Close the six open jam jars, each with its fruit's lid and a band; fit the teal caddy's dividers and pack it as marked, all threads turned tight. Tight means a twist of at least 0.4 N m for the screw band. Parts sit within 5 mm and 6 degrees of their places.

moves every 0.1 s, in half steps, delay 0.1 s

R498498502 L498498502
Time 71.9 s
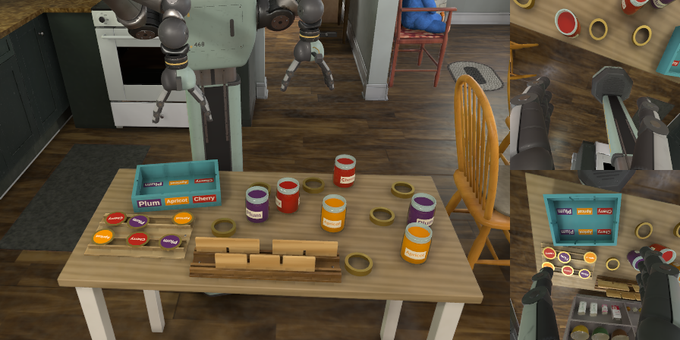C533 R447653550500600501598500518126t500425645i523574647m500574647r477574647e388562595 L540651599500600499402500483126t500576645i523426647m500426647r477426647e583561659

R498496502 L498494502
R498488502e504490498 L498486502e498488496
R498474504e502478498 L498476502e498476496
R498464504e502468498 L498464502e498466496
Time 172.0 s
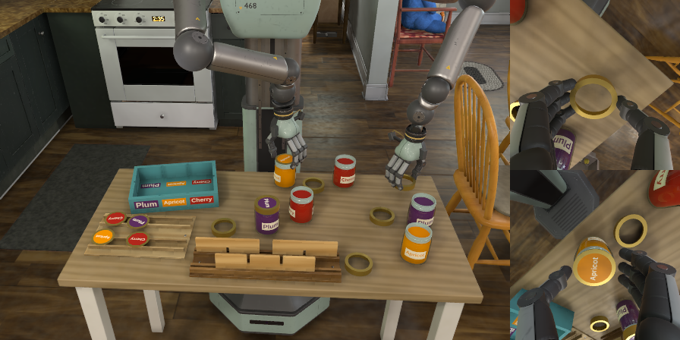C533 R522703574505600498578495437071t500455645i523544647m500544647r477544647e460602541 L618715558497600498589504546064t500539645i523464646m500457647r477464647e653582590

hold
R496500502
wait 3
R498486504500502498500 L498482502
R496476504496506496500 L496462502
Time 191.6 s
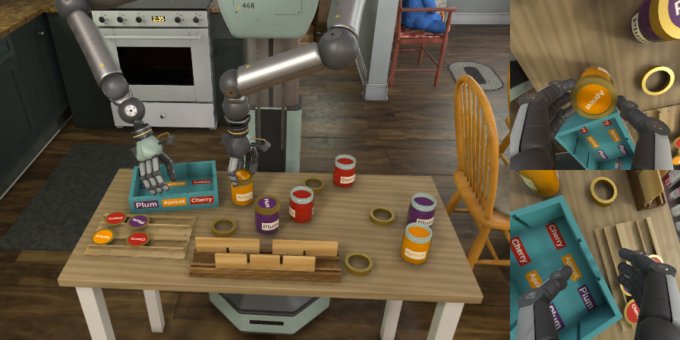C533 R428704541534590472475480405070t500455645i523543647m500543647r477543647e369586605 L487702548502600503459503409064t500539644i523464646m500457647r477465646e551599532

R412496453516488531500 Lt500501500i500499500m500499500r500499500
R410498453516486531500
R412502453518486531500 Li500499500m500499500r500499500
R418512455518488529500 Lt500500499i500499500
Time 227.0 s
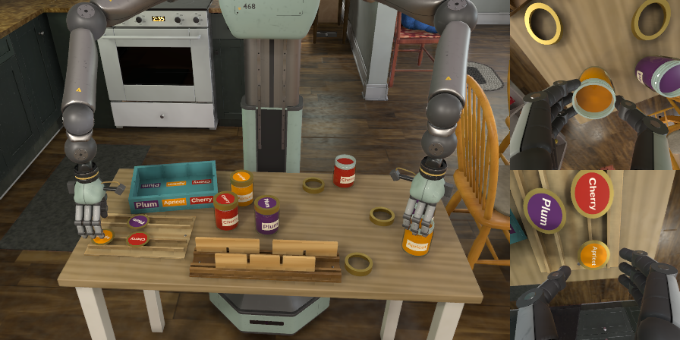C533 R389710504500600496495496400074t500453645i523544646m500545647r477544646e389589565 L605696484500600500557500582057t500536644i523471646m500462647r477468646e623585545

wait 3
L500496502
R502500502 L502496502
hold
hold
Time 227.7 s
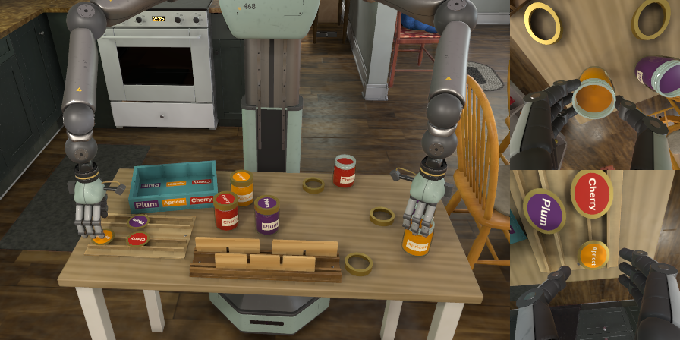C533 R389710504500600496495496400074t500453645i523544646m500545647r477544646e389589565 L605696484500600500557500582057t500536644i523471646m500462647r477468646e623585545

hold
R502510504500502500500 L491494512500502500500
R504524504 L479494525500506500500e502492500
R504538504500502500500 L462494544500512500500e512490509
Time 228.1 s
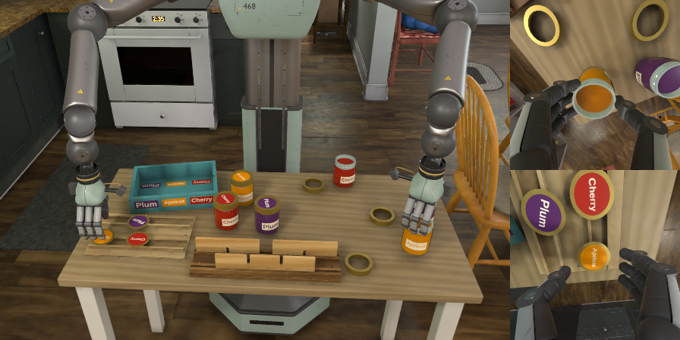C533 R390712504500600496494496400074t500453645i523544646m500545647r477544646e390590565 L604696485500600500558500581057t500536644i523471646m500462647r477468646e623585545

R502546504 L447494561500516500500e515494511
R500536504 L434494572500520500500e513498511
R500522502 L430494578500522500500e510498509
R500510498 L427494582500522500500e504502504
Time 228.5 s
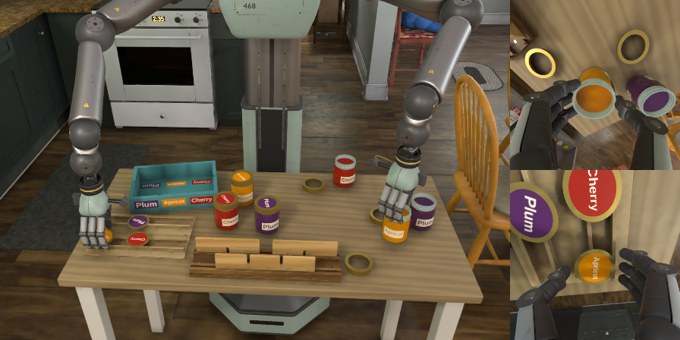C533 R390721504500600497494497400074t500453645i523544646m500545647r477544646e394596563 L591696498500600500568500573057t500536644i523471646m500462647r477468646e627583548

R500502494t500502500i500498500m500498500r500498500 L427494584500522500500e502504502
R500496492t500505500i500495500m500495500r500495500 L427494580500522502500e492504494
R498496494i500495500r500495500 L427494580502524500500
Rt500505500i500495500m500495500r500495500 L425494580500524500500
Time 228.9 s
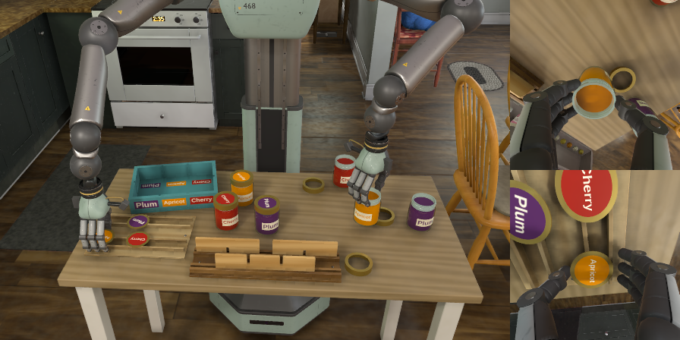C533 R390722502500600496494496400069t500456645i523542646m500542647r477542646e396597561 L575696516500600500580500561057t500536644i523471646m500462647r477469646e628583549

Rt500505500i500495500m500495500r500495500 L427496580500522500500
R500498502t500505500i500495500m500495500r500495500 L427494582502522502500
Rt500501500i500499500m500499500r500499500 L429494580502522502500
R502492502i500501500r500501500 L429494580500522500500e448514465
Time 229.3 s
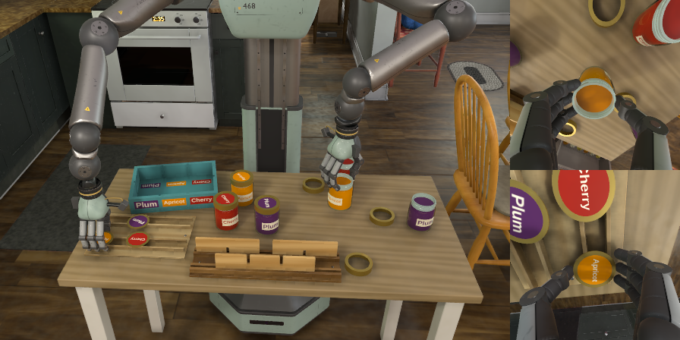C533 R390722502500600496494496400061t500459645i523536647m500538647r477536646e397598561 L559695533500600500589500546057t500536644i523471646m500462647r477469646e623587545

R502484502 L427496580500522500500e434516460
R500472502 L428494578500522500500
R500466502 L427494580500522500500
R500468504t500501500 L429494580500522500500
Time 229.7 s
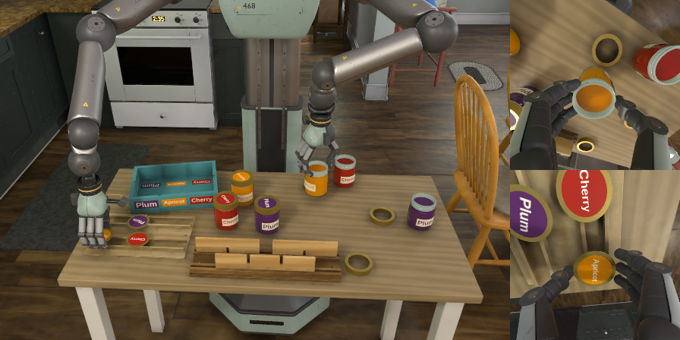C533 R390718502500600496494496400062t500459645i523537646m500539647r477537646e395595561 L543695550500600500595500530057t500536644i523471646m500462647r477469646e610591538

R502478504 L429496580500522500500e397526470
R502488502 L430504578500522500500e380512469
L436514573500520500500e383514479
L457526552500514500500e424528498
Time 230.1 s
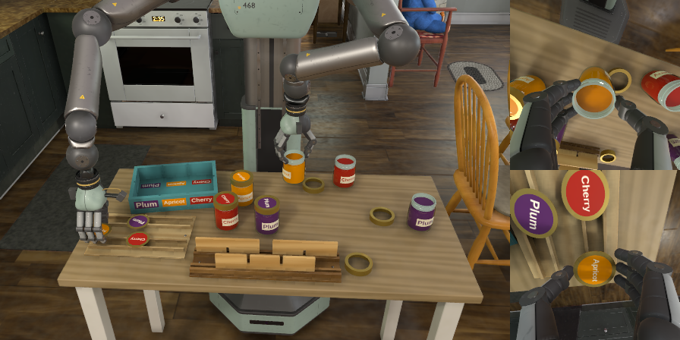C533 R390714502500600496494496400062t500459645i523537646m500539647r477537646e393592562 L527696567500600500599500514057t500536644i523471646m500462647r477469646e587597531

L478536531502508502500e465532510
L493534512
L502524502500502500500t500472492i500513497m500520496r500515496
Lt500490498i500505499m500507499r500505499
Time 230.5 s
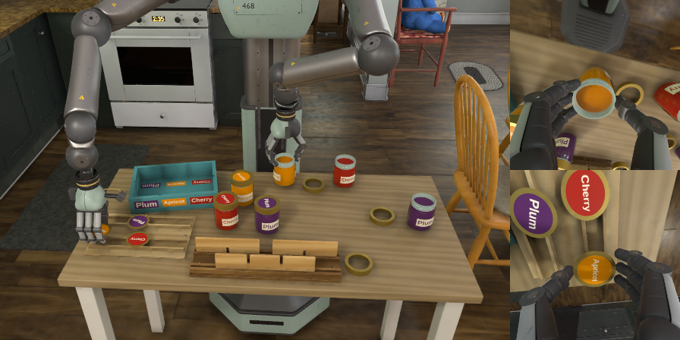C533 R390714502500600496494496400062t500459645i523537646m500539647r477537646e393592562 L522703573500600500600500509057t500536644i523471646m500462647r477468646e576603531

Lt500501500i500499500m500499500r500499500
R500498504 L500498502
Li500499500m500499500r500499500
Lt500499500i500499500m500499500r500499500
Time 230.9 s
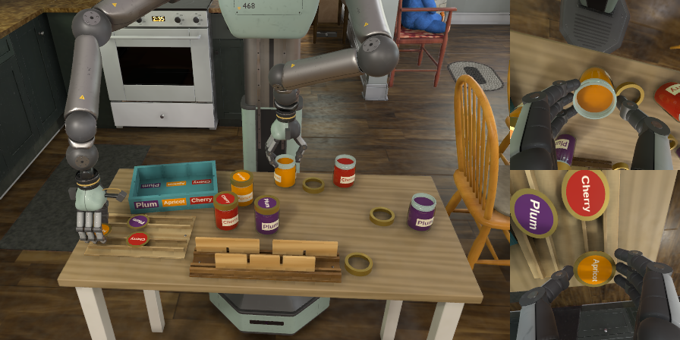C533 R390714502500600496494496400062t500459645i523537646m500539647r477537646e393592562 L522704573500600500600500508061t500540645i523470646m500460647r477467646e576604532

Lt500501500i500497500m500497500r500497500
Lt500505500i500490500m500494500r500490500
Lt500510500i500485500m500491500r500488500
R504496502 L502498502t500510500i500488501m500494500
L504498502t500504500r500495500
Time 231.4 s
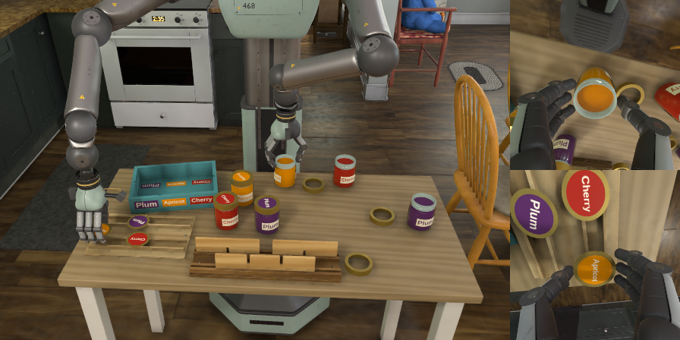C533 R390714502500600496494496400062t500459645i523537646m500539647r477537646e393592562 L522704573500600500600500508071t500544645i523461646m500455647r477460646e575604532

Lm500501500
Lm500502500
Lt500499500
hold
R504488502 L502492500
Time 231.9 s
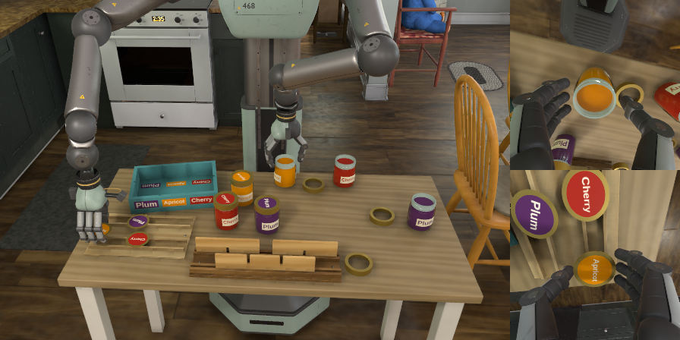C533 R390714502500600496494496400062t500459645i523537646m500539647r477537646e393592562 L522704573500600500600499508076t500548645i523455647m500454647r477455646e576603532

R506472504e494480500 L502476500
R519454511500496500500e484464505 L506466494500496502500t500503500i500496500m500497500r500496500
R543440524500490500500 L513466479498490502500t500504500i500495500m500496500r500495500
R568444538500486500500 L525476453498482500500
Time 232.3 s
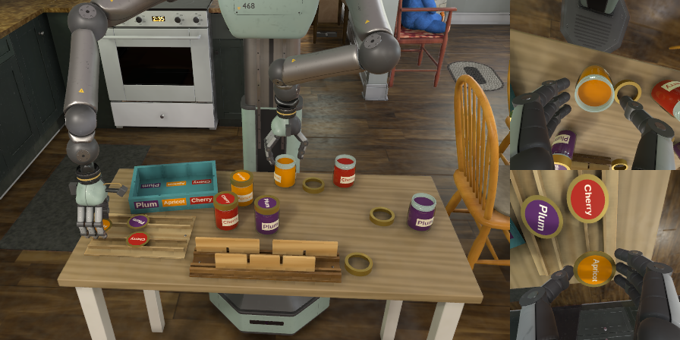C533 R392709503500600496495496400062t500459645i523537646m500539647r477537646e390587564 L523700572500600500600500509076t500548645i523454647m500454647r477454646e577601531

R586464547500482500500 L536490430500474500500
R595482551502480502500 L543500412500468500500
R599490550502480502500e504492494 L545506408500466500500e569474512
R599492550500478500500e509494488 L545508406498464500500e563474512
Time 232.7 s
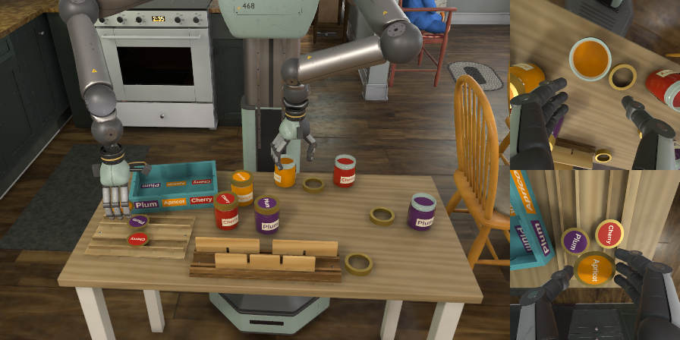C533 R409701512500600496508496400062t500459645i523537646m500539647r477537646e385582568 L529697558500600500596500527083t500551645i523450647m500450647r477450646e590595531

R597494551500478498500e513500485 L543508408498464502500
R597494553502480498500e517504481 L543506408498466502500
R597492551500480500500e523506475 L543506410498466500500
R597492551500480500500e530508470 L543506410498466500500
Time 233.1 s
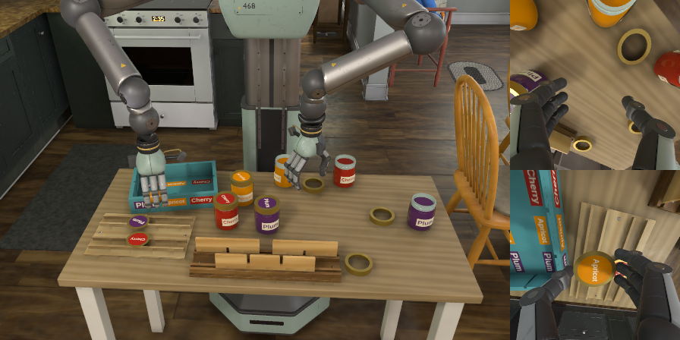C533 R430700522501600497523497403062t500459645i523537646m500539647r477537646e387581565 L539699536500600499586501552083t500551645i523450647m500450647r477450646e603590534

R597494551502480500500e536508464 L543506408498466502500
R595494551502480500500e540510462 L543506408498466502500
R597492551500478500500e550514459 L543506406498466500500
R597494553500478500500e556516457 L543508408498466500500
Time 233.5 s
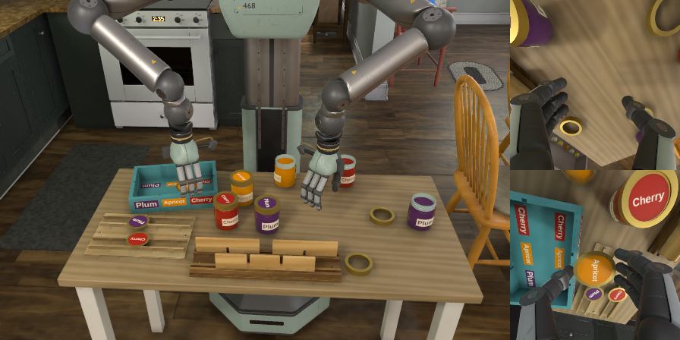C533 R451698533501600497538497408062t500459645i523537646m500539647r477537646e394583558 L548700516499600498569502572083t500551645i523450647m500450647r477450646e608588536

R595494551500480500500e565516456 L541506408498466502500
R595494551500480500500e573518456 L541506408498466502500
R595494551500480500500e578520458 L543506410498466502500
R597492551500478500500e586520461 L541514412498466500500
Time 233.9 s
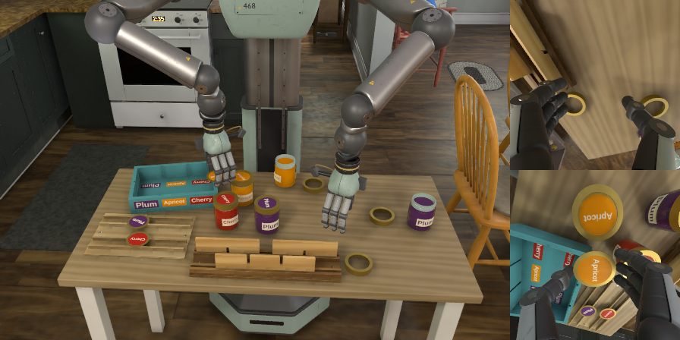C533 R473697544502600497552497415062t500459645i523537646m500539647r477537646e408586549 L558702495499600497548503588083t500551645i523450647m500450647r477450646e607589535

R595492551500478500500e594520465 L537524418498468500500
R593494551500480500500e598516469 L525530439498476500500
R595494553500480498500e604514476 L514532467498488500500
R595494551500480500500e603516482 L507524490498496500500
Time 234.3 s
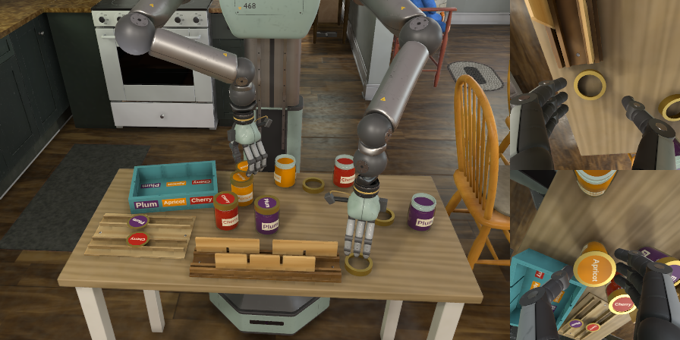C533 R494696554502600497565497424062t500459645i523537646m500539647r477537646e429591541 L566707478499600497527503596083t500551645i523450647m500450647r477450646e598593533

R591494549500480500500e603518492 L502508500
R578494542500482500500e584512497
R554494533500488500500
R527496518500494498500
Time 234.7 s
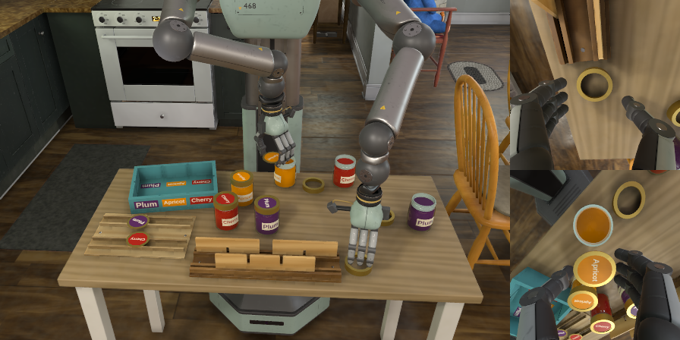C533 R514695565502600498576497435062t500459645i523537646m500539647r477537646e451594538 L567711476499600496525504597083t500551645i523450647m500450647r477450646e596596533

R508498506
hold
R498500502
hold
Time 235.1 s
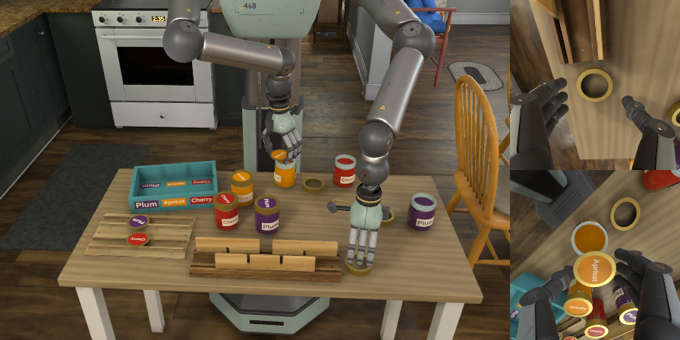C533 R518694566503600498578496437062t500459645i523537646m500539647r477537646e455594538 L567711476499600496525504597083t500551645i523450647m500450647r477450646e596596533

hold
hold
R496500502 L498498504
R494500502 L496498504
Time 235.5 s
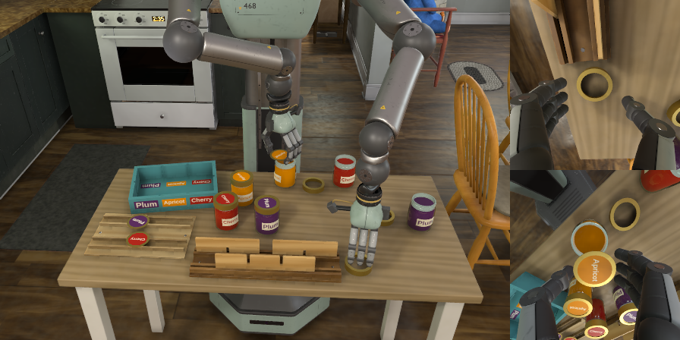C533 R518694567503600498578496437062t500459645i523537646m500539647r477537646e455595538 L567711476499600496525504597083t500551645i523450647m500450647r477450646e596596533

hold
hold
hold
R507506514498500502500 L500508502
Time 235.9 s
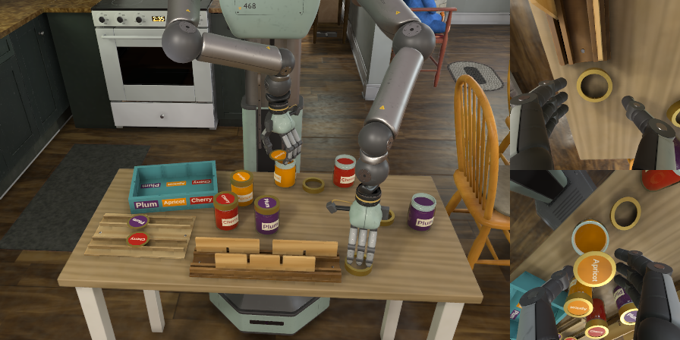C533 R518695566503600498578496437062t500459645i523537646m500539647r477537646e454595538 L567711476499600496525504597083t500551645i523450647m500450647r477450646e596596533

R516514529496500502500 L498522500
R522526539496500500500 L496540500
R522532539496500500500 L496548500t500496500i500501500m500501500r500502500
R513528527496500500500 L496540502500500500500t500492500i500505500m500504500r500506500
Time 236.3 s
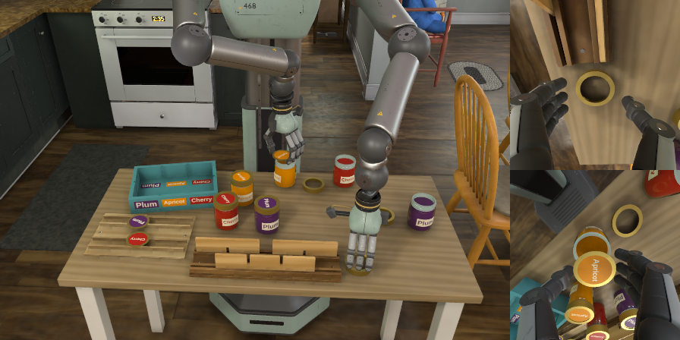C533 R521698571503600496578496437062t500459645i523537646m500539647r477537646e461598540 L567716475499600496525504597083t500551645i523450647m500450647r477450646e592600533

R503522510 L498524504t500489500i500508500m500508500r500509500
Lt500490500i500511500m500511500r500511500
Rt500499500m500501500 L500500504i500511500m500511500r500512500
Ri500501500r500501500 Lt500507500i500512500m500499500r500512500
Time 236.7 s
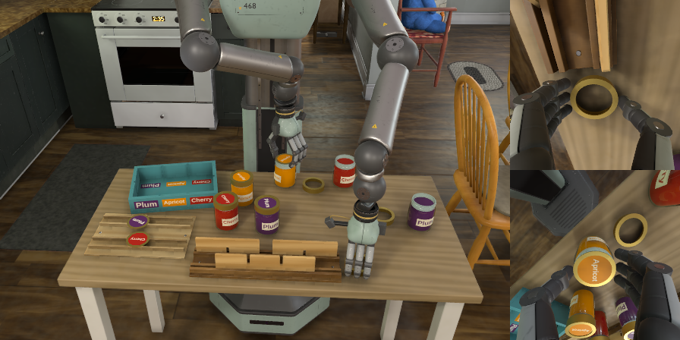C533 R523703574503600494578495437062t500459645i523537646m500539647r477537646e464603542 L566722476499600497525503597068t500543645i523457647m500456647r477458646e587604534

Rt500498500i500502500m500502500r500502500 Lt500502500i500507500m500500499r500506501
Rt500498500 L500492502t500485498i500504499m500506499r500503500
Rt500496500i500504500m500504500r500504500 L498484502t500467493i500509498m500515498r500507498
Ri500505500r500505500 L498472504t500459488i500514497m500519498r500514497
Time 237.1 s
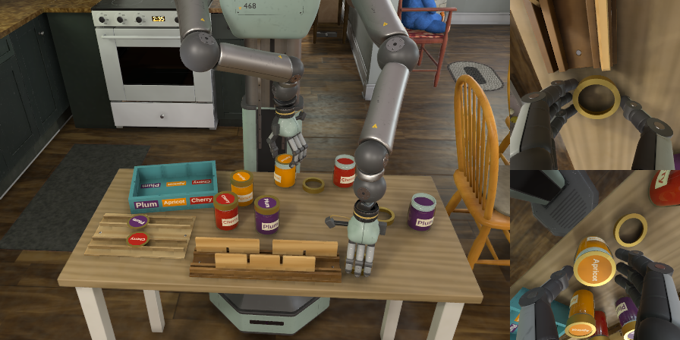C533 R523703574503600494578494437065t500458645i523539646m500540647r477539646e464602542 L566722475499600497525503597068t500545645i523466647m500458646r477465647e588604534

L498464504t500463489i500517496m500520497r500517496
Ri500503500r500503500 L498468504t500462488i500521495m500525496r500520496
L498478504t500463488
L498490504
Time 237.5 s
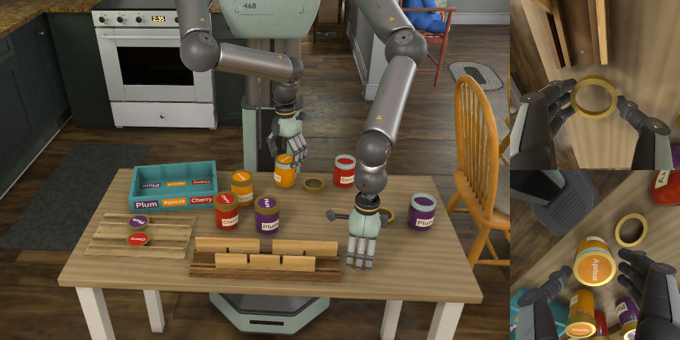C533 R523703574503600494578494437071t500455645i523543646m500544647r477543646e464602542 L566716475499600496525504597064t500540644i523465647m500458646r477464647e592600533

hold
hold
hold
R498488504500502498500 L500480506
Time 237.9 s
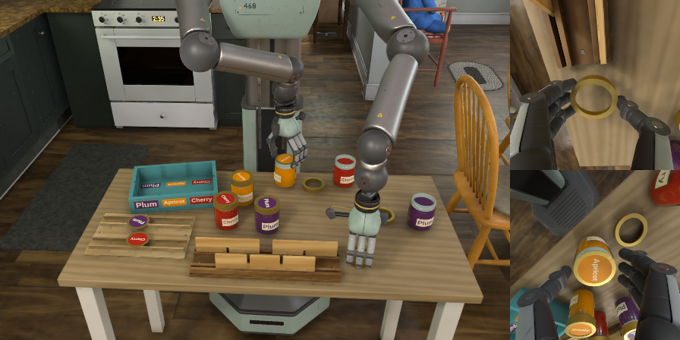C533 R523703574503600494578494437071t500455645i523544647m500544647r477544646e464602542 L566715475499600497525504597064t500540644i523465647m500458646r477464647e593599533

R496478504498506494500 L497462512500502500500
R490484507489522481500 L486444531500506500500e536462500
R485496513484536467500t500498500i500502500m500502500r500502500 L477438553500508500500e548458505
R483500515486536463500t500495500i500505500m500505500r500505500e411544515 L475452557500508500500e538470508
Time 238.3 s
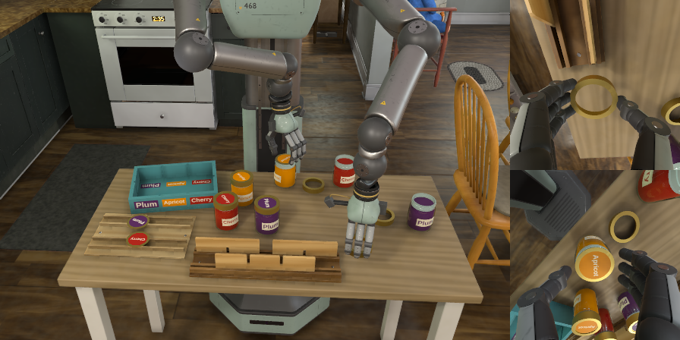C533 R522700575511599489569484429071t500455645i523544646m500544647r477544646e460602541 L565706480499600496528504596064t500540644i523465647m500458646r477464647e598595533

R485500511490530467500t500492500i500508500m500508500r500508500e400548525 L475478553500508500500
R489502509492528469500t500492500i500508500m500508500r500508500e400544533 L477490551502510500500
R489502509492526471500t500494500e402532535 L481490547502508500500
R491502510493520478500e429506518 L486492539500506500500
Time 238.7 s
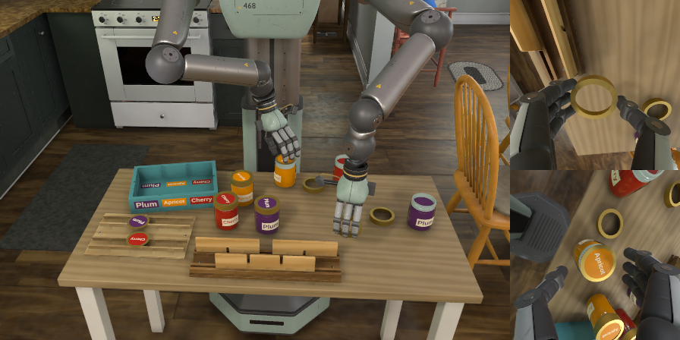C533 R520701577530592476544464418086t500447645i523552647m500551647r477551647e441612546 L560702491499600497534504594064t500540644i523465647m500458646r477464647e606590535

R494500508497514482500 L486494531500506500500
R496500506499512484500 L491498526
R498500506499512484500 L491498524502504500500
R498500506499512484500e534464474 L489496523500504500500
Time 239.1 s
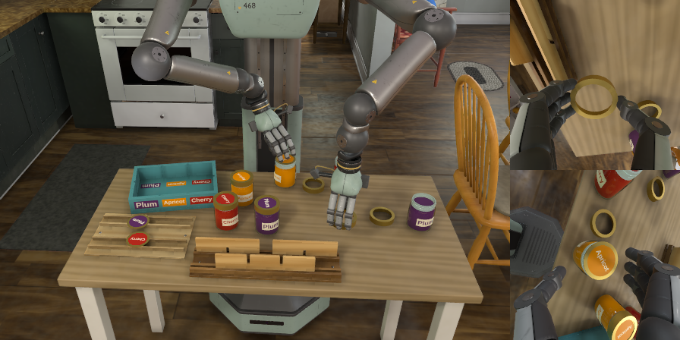C533 R518701578538587470530457415090t500446645i523553647m500553647r477553647e432610548 L557701497499600497537503593064t500540644i523465647m500458646r477464647e608589536

R502498506499510482500e490508507 L489496523500504500500
R498498504499512482500e429562554 L491496526500504500500
R490500503497514484500e420574570 L486494527500504500500
R488502503497516478500e436570575 L482492535500506500500
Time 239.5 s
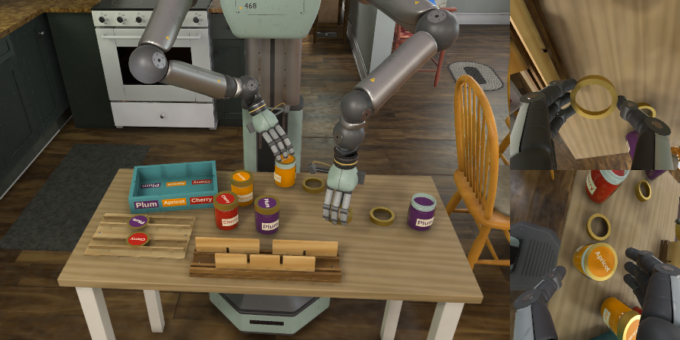C533 R518701579545583466517454413090t500445645i523553647m500553647r477553647e428613550 L555701502498600497540503591064t500540644i523465647m500458646r477464647e609590537

R490504505498522464500e435570591 L479494551500508500500
R488506505499528454500e426568610 L476494565500510500500
R483506509499532446500e419558626 L470492576500514500500
R481508511502534434500e420546640 L463490588500516500500
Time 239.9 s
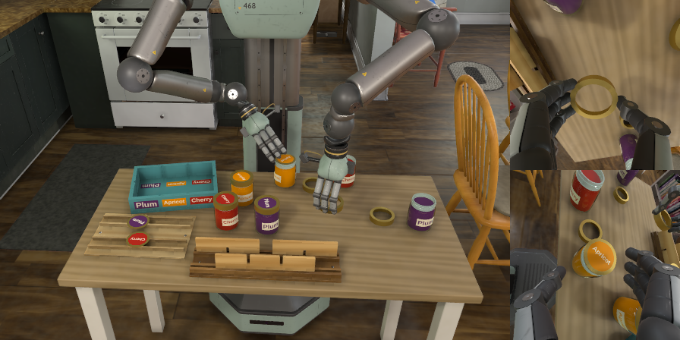C533 R516702580559568457490453412090t500445645i523553647m500553647r477553647e414628569 L550699513498600497547504588064t500540644i523465647m500458646r477464647e611590538

R479514513504532424500e436536643 L457490596500516500500
R479522513508528420500e460532636 L456490600500518500500
R479534513512520423500e491536622 L458490600500518500500
R481552513512514425500e531548600 L461490598502516500500
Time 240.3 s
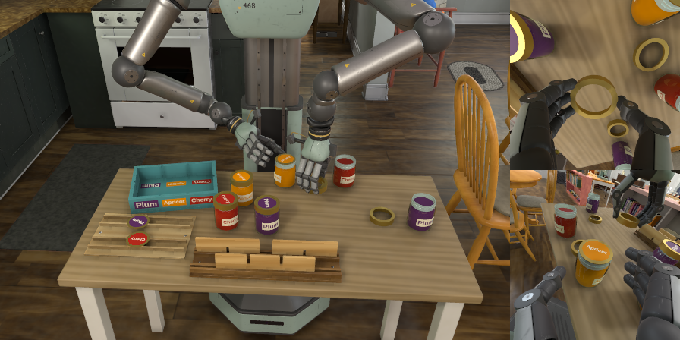C533 R512705582576533444449475417090t500445645i523553647m500553647r477553647e401637599 L541697534498600497558504582064t500540644i523465647m500458646r477464647e609592537

R485556511511508443500e551548583 L461490596502516500500
R493548510506502468500e545534559 L459490598500518500500
R496532504503502488500 L461490598500518500500
L461490594500516500500e417514479
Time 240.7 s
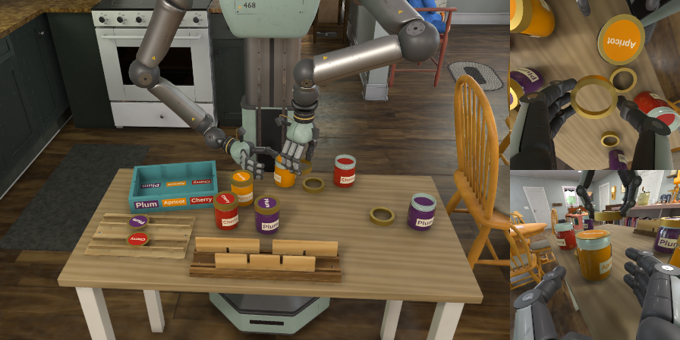C533 R509715584580509441441499419090t500445645i523553647m500553647r477553647e409646617 L532695556497600497568504573064t500540644i523465647m500458646r477464647e599596534

R500500500500500500500 L468492578500514500500e413496477
L477494555500510498500
L488496531
L497498514502502500500
